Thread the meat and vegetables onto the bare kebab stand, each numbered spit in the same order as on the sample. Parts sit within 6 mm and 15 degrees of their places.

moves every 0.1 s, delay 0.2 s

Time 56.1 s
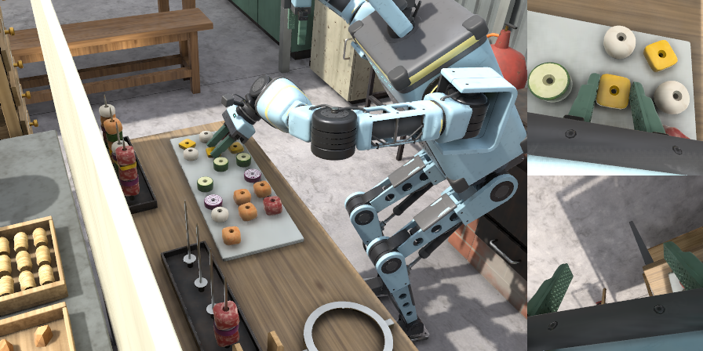C537 R530660633501600501519500402110e538634703 L472710555432571480472500596037e543658498

L502463490500500500496
L506465475500499500509
L510474460500499500509
L512482450500499500500e524489458
L513487448500499500500e528492458
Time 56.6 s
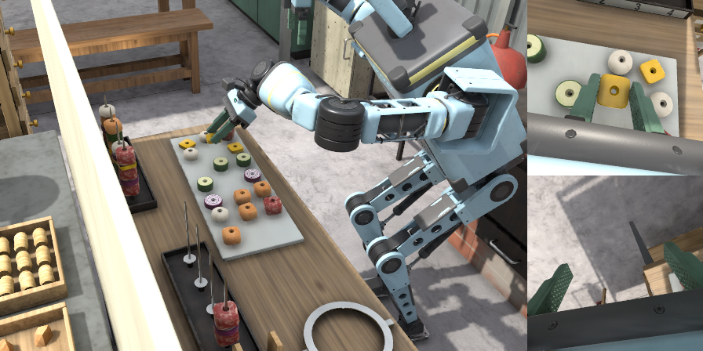C537 R530660633501600501519500402110e538634703 L474695548432571480471500596036e548649489

L513489448500498500500e530495460
L513489448
L513489447500498500500
L513489448
L513489448500498500500e536498471
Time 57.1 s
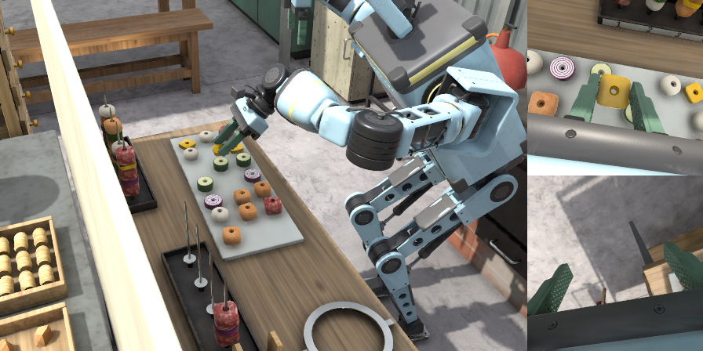C537 R530660633501600501519500402110e538634703 L481688520433571478469500595037e565647467

L513489448
L513488448499498500500
L513488448
L513489447500498500500
L513489447e536503484
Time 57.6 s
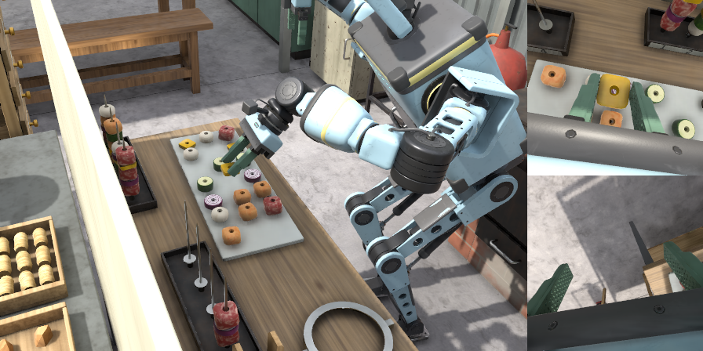C537 R530660633501600501519500402110e538635703 L487682494433571476467500594037e581648455

L513488448500498500500e534501487
L513488448e530502490
L513490448500498500500
L512489448
L510489447499498500500
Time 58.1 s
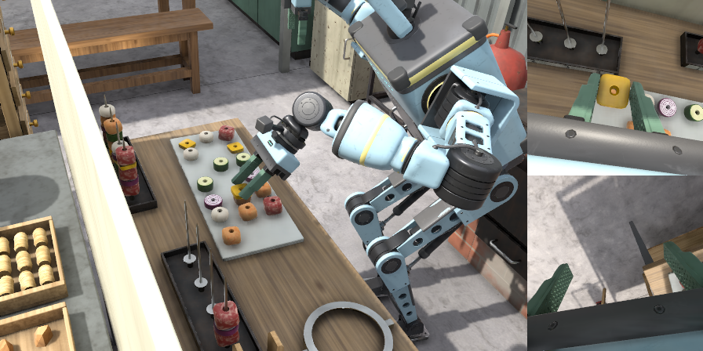C537 R530660633501600501519500402110e538634703 L495675463434571474464500593037e602650446

L506489447
L502489447500499500500
L499490446500498500500
L497490446e496494502
L495490447
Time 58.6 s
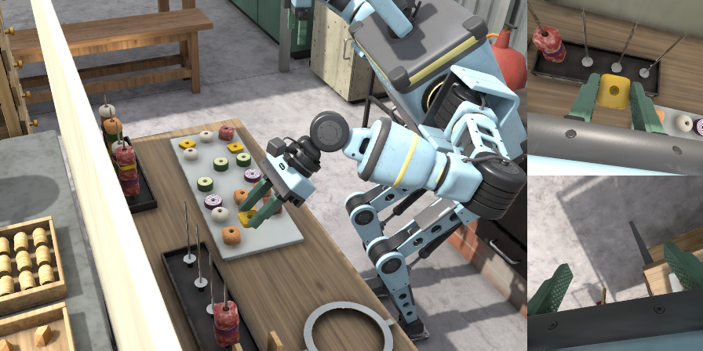C537 R530660633501600501519500402110e538634703 L498670435435571473461500592037e608652445

L496489450
L497491456500499500500
L498494467
L498497480
L498498491
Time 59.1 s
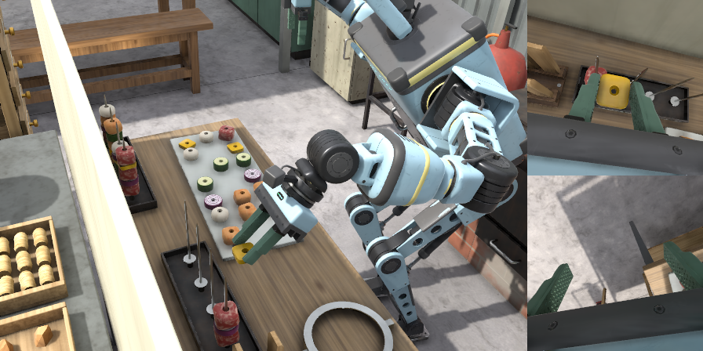C537 R530660633501600501519501402110e538635702 L497665409435571472460500592037e601649447

hold
hold
hold
L493501497
L486501494
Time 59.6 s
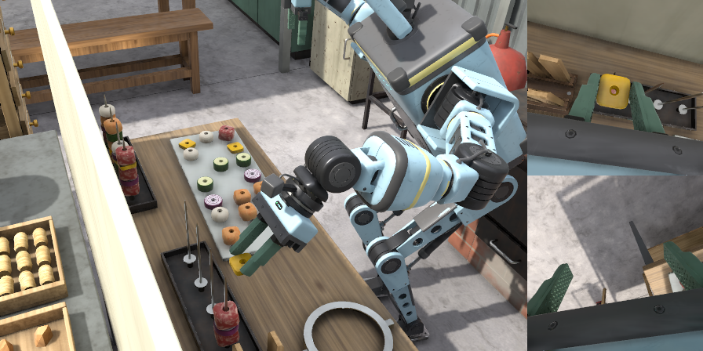C537 R530660633501600501519501402110e538635703 L496664405435571472460500592037e600649447

L483503493
L486504494
L491506496
L496508498
L499512499
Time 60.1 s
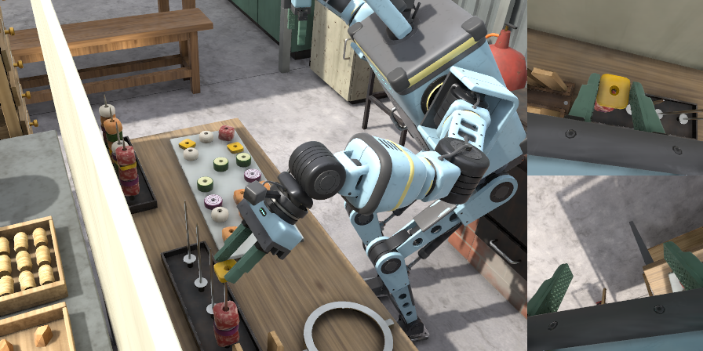C537 R530660633501600501519501402110e538635703 L489666402436571472460500592037e591648450

L500515500
L500519500
L500523500
L500526500
L500527500
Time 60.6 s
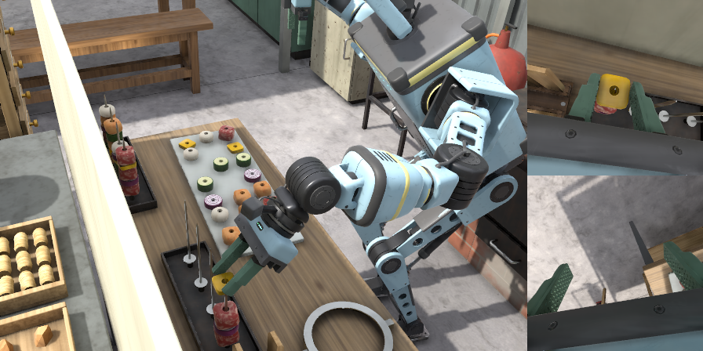C537 R530660633501600501519500402110e538635703 L489675402435571471460500592037e593652449

L500523500
L501518500
L501511500
L500506500500500500512
hold
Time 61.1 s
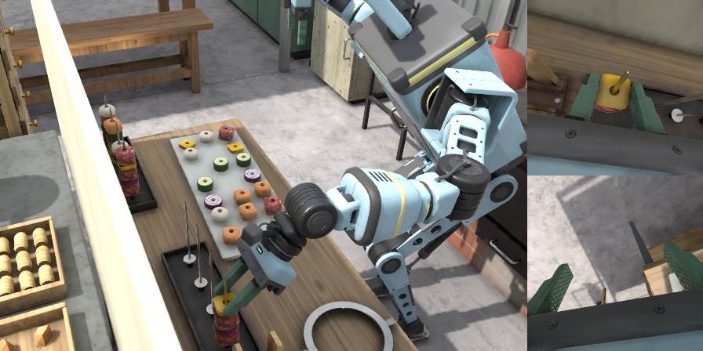C537 R530660633501600501519500402110e538635703 L489686402435571471460500591037e595656448

hold
hold
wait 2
L505496502
L511492505
L522484510
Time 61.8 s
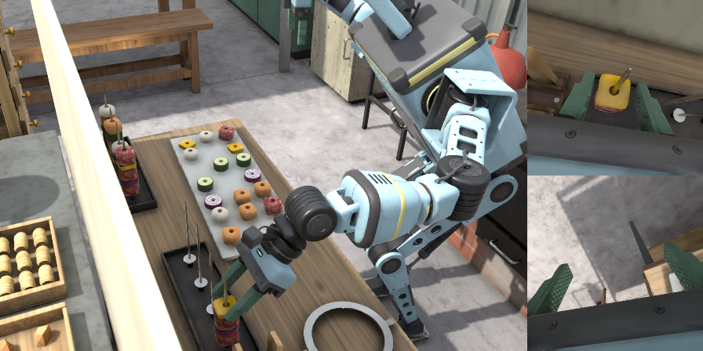C537 R530660633501600501519500402110e538635703 L489686402436571472460500592049e595656448

L530480517e538495493
L530484529
L524493541500501500503
L515503549
L508509552
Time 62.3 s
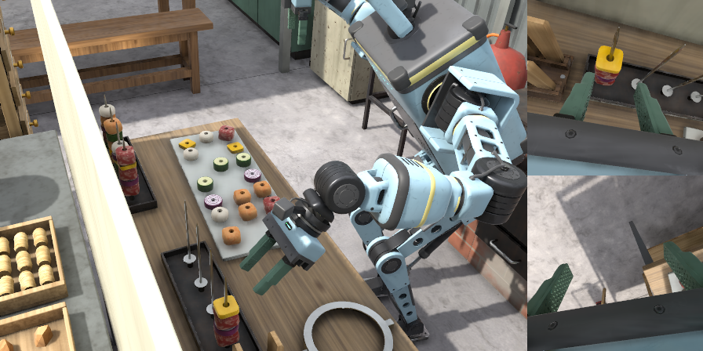C537 R530660633501600501519500402110e538634703 L503679415435571471460500592049e613655444

L504512554
L504513554501501500500
L504513554501502500500
L505513553
Re500500500 L504512554500501499500e491497501
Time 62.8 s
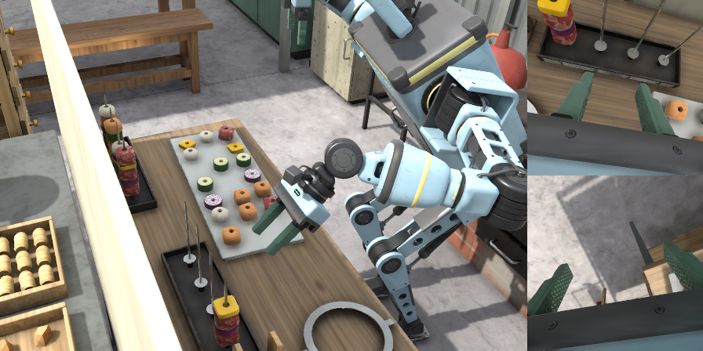C537 R530660633501600501519500402110e538634703 L506684443434570472461500592052e617658444

L504512553500501499500e487496501
L504512553e483497502
L504513553500501500500e479497503
L504513553
L504513552501501500500
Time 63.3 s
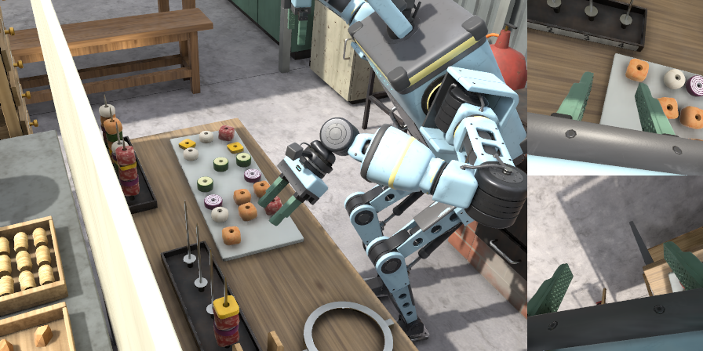C537 R530660633501600501519501402110e538635703 L509691472434570473463500593052e609656444

L504517548
L503519541500501499500
L502518527
L501514513
L501508505
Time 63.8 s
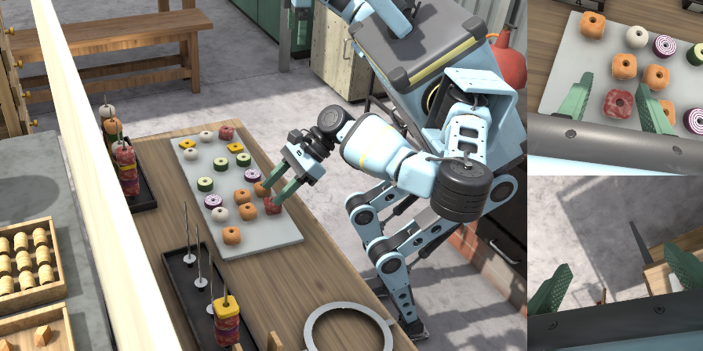C537 R530660633501600501519501402110e538634703 L511699494434571474464500593052e594657448

hold
hold
hold
L500501500
L500503501e500498499
L500504501e499499500
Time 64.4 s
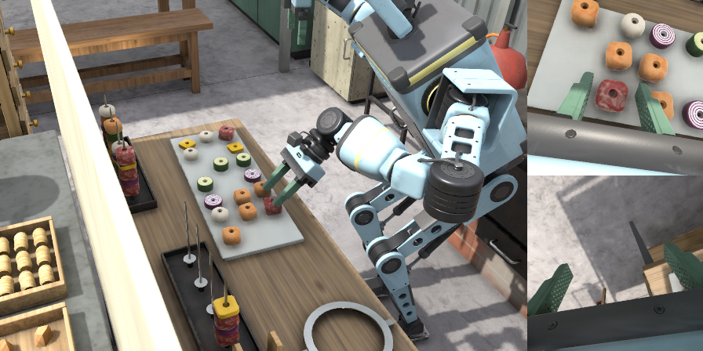C537 R530660633501600501519500402110e538635703 L511701496434571474464500593052e593658448

L500504501
L500505500
L500507500
L500506500
L500506500
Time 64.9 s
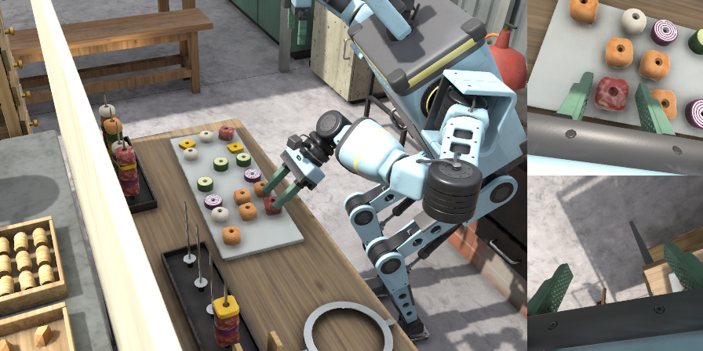C537 R530660633501600501519501402110e538635702 L511704496434571474464500593052e593659448

L500506500
L500506500
L500506500
L500506500500500500497
L500506500
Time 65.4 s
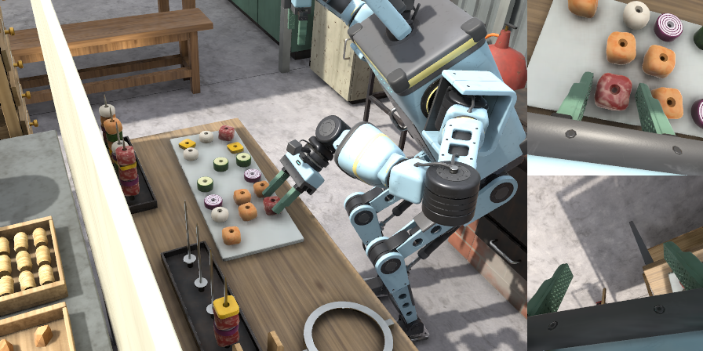C537 R530660633501600501519501402110e538635702 L511707496434571474464500593052e592660449

L500506500500500500497
L500504500
L500502500500500500497
hold
L500500500500500500497
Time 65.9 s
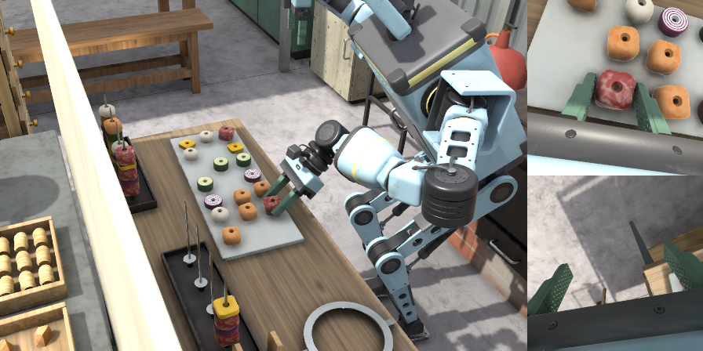C537 R530660633501600501519500402110e538635702 L511710496434571474464500593043e592661449

hold
L500500500500500501497
hold
L500500500500500500500
hold
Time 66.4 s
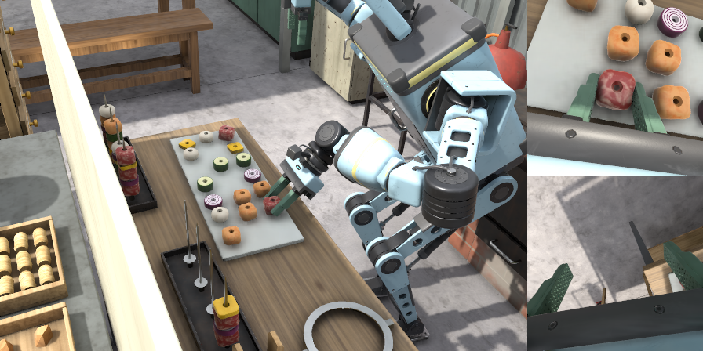C537 R530660633501600501519500402110e538635702 L511710496434570474464500593038e592661448

hold
L500496500
L500489500
L500477498
L500465494
L498461483
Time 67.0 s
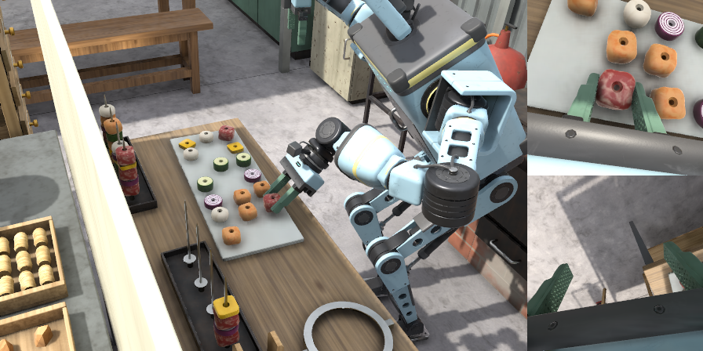C537 R530660633501600501519500402110e538635702 L511705496434571474464500593038e593660448

L496466467
Re500500500 L494474455500499500500e529494493
L493479450
L493481449500499500500
L494482449
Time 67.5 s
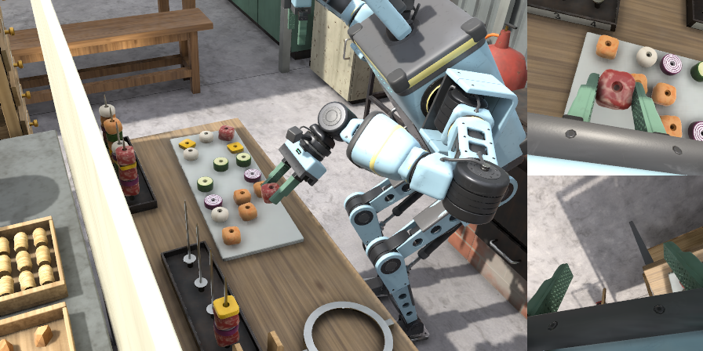C537 R530660633501600501519500402110e538635702 L509690481434571474463500593038e602656446

L494482449
L494482449500499501500
L493482449
L493482449500499500500
L493482449e500495501
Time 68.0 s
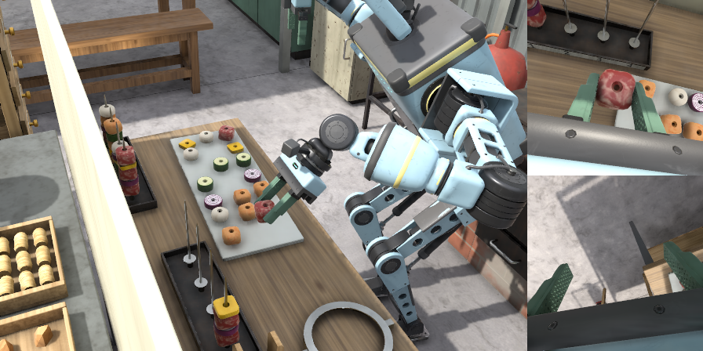C537 R530660633501600501519500402110e538635702 L505679450434571473462500592038e613657444

L494482449499499500500e497494501
L494482449e493492502
L493483450500499500500e489494502
L494482452500499501500e487493503
L494485455e482493503
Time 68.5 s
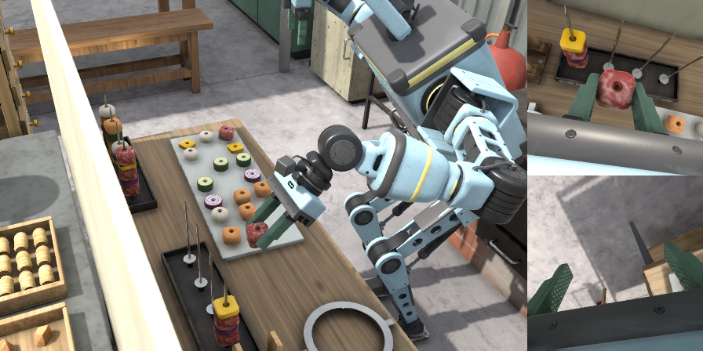C537 R530660633501600501519500402110e538635702 L501669423435571473461500592038e610653445

L495487464
L497492476
L499496487499499500500
hold
hold
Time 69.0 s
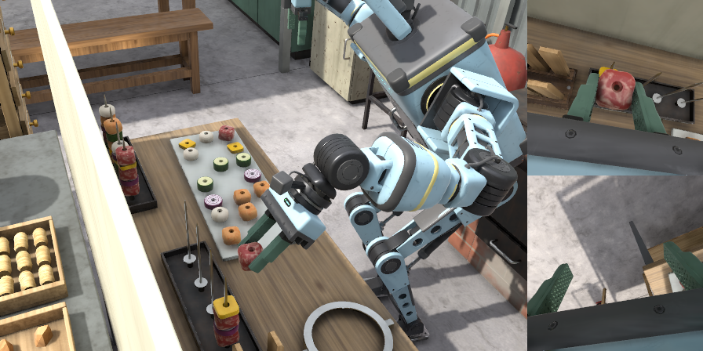C537 R530660633501600501519501402110e538635702 L499664407435571472460500592038e604651446

hold
L498500499
L489501495
L479502492
L477503491
